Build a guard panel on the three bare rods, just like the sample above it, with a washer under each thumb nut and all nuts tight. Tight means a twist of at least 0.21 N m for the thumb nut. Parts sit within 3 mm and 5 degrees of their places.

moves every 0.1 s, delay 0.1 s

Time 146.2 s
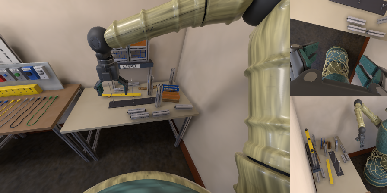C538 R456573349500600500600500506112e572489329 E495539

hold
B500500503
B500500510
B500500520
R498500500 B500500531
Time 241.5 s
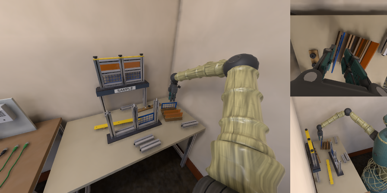C530 R567632462500600500510500401028e601526356 E469530

hold
hold
hold
hold
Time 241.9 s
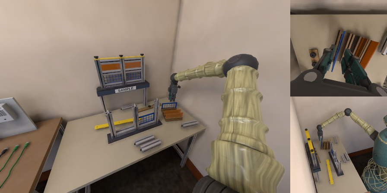C530 R568631463500600500510500401028e602526357 E469530

R502500500
R502500499
hold
hold
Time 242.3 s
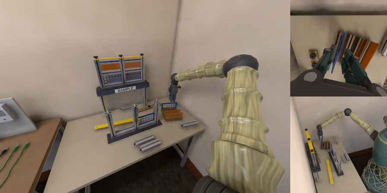C530 R568632463500600500510500401028e602527357 E469530

R499499500
hold
R500500499
R499506499
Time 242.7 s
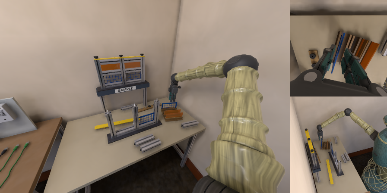C530 R569632463500600500510500401028e602527357 E469530

R498514500
R497520500
R498522499
R499518499
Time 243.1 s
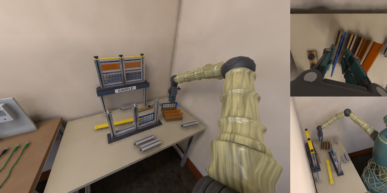C530 R568638463500600500510500401028e602529359 E469530

R500513499
R500506499
hold
hold
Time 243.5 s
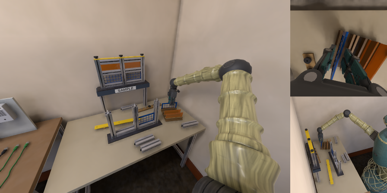C530 R568644463500600500510500401028e602532360 E469530

R499499499500499499472
hold
R499499500500500500500
hold
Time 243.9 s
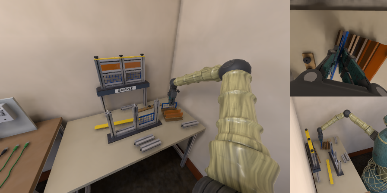C530 R568644463501600500511500401004e601532361 E469530

hold
hold
R500499499
hold
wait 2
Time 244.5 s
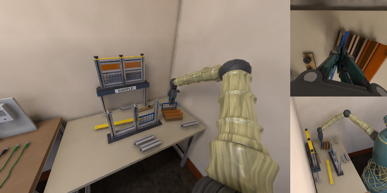C530 R568644463500600500511500401005e601532361 E469530

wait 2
R498498499e497496500
R497497499
hold
R498498499
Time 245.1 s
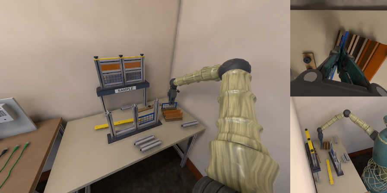C530 R568644463500600500511500401005e600531361 E469530

hold
hold
R499488499
R498477499
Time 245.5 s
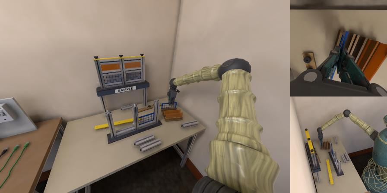C530 R567644463500600500511500401005e600531361 E469530

R493470495
R485469490500499500500
R472470483500498500500e495479491
R461474477500497500500e491477492
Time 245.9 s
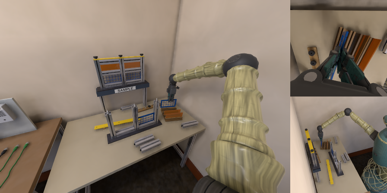C530 R562632460500600500511500401005e601526357 E469530

R456476473500497499500e490478492
R457476473499497500500e491481493
R457477473499497500500e490482494
R458478474499497500500e490483494
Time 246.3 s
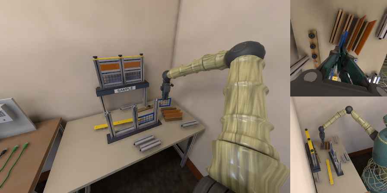C530 R543621449500600500516500401005e596514352 E469530

R459479476500497501500e489484494
R460479476500497501500e487483493
R461479476499497501500e485482494
R458478475499497501500
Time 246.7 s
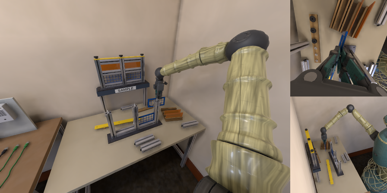C530 R526612439501600501521500402005e591506350 E469530

R457477474500497500500
R457477474500497500500
R458478475499497501500e480483493
R459478475499497501500
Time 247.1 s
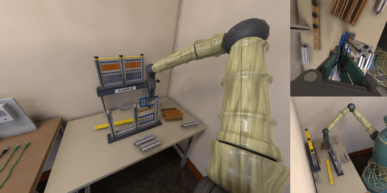C530 R507603429500600500525500403005e584498348 E469530

R459478474500497500500
R459477474500497500500
R458477475500497501500e478485493
R458478475500497501500e476485493
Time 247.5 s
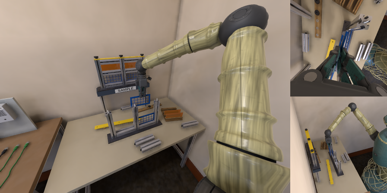C530 R492595419501600500529500404005e574491345 E469530

R459478475500497500500e476487493
R458477474499497500500e476488493
R458478475499497501500e478490495
R459479475500497501500e486498503
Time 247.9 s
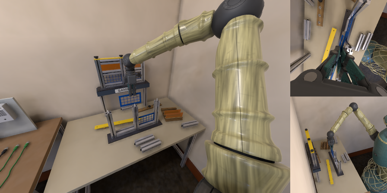C530 R473585409501600500533500406005e563484342 E469530

R461479476500497500500e486500504
R465481479500497500500e482497499
R472486483e484495496
R480489488500499501500e488496497
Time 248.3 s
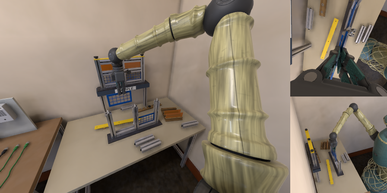C530 R454576398501600500538500407005e556483342 E469530

R491494495e495498499
R498499499e498500500
hold
hold
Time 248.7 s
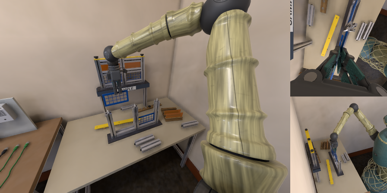C530 R451574396500600500538500408005e552481341 E469530

hold
hold
R501499500
R501499500
hold
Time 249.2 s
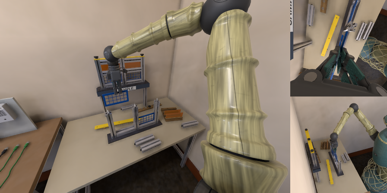C530 R451574396500600500538500408005e552481341 E469530

R500500500
hold
hold
R506504495499500500500e510506506
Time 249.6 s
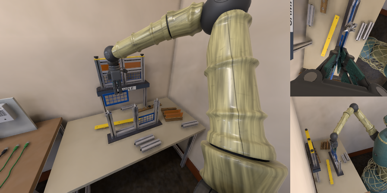C530 R451574396500600500538500408005e553481341 E469530

R512509491e520512511
R516513489499500500500e522510508
R517514488
R512512490499500499500
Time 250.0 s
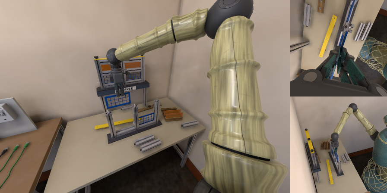C530 R454577394500600500538500408005e559485343 E469530

R506511493
R503509497
R502507500
R501506500
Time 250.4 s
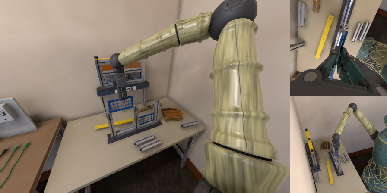C530 R459583390501600498538498408005e563486344 E469530

R500507499
R499505499
hold
hold
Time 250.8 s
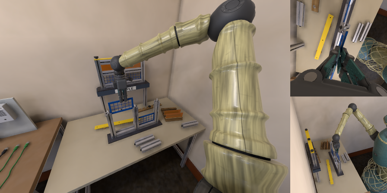C530 R459586390501600498538498408005e562487345 E469530

R500510500
R500523500
R500536500e492508510
R500543500e489510512
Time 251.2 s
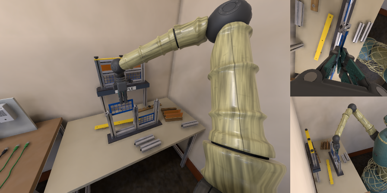C530 R459591390501600498538498408005e561488347 E469530

R499545499e488512513
R500546500e487513514
R500546500e486514515
R500545499e486514515
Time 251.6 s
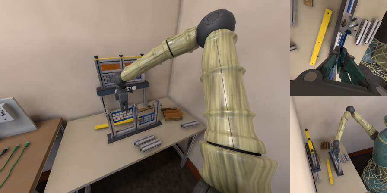C530 R459608390501600498538498408005e556493352 E469530

R500543499e485514514
R500538500e486513513
R500529500e489511510
R500519499e493507506
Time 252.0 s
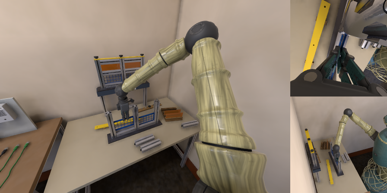C530 R459628390501600498538498408005e549499359 E469530

R500512499e495505504
R499508499e496504503
R500506500e497502502
R499506499
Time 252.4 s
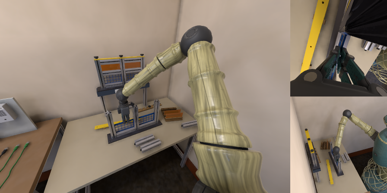C530 R459636390501600498538498408005e547502361 E469530

hold
hold
R500506500500500500516
hold
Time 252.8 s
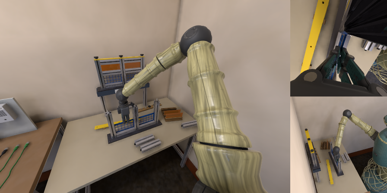C530 R459636390501600499538499408005e546501361 E469530

hold
hold
R500492499
R500481499
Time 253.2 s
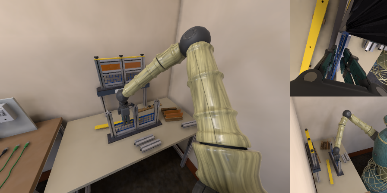C530 R459637390501600499538498408022e546502361 E469530

R500468500
R500455500e517485485
R497461509501500501508e510488488
R490483526504500502500e497498498
